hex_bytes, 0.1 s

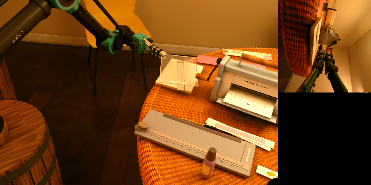R 118 615 1071, 70 0 -72, 0 -100 0, 2. Camera 668, 2 61 79, 100 -3 0

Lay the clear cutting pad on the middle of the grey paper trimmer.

6FE8098118147C8812FFF
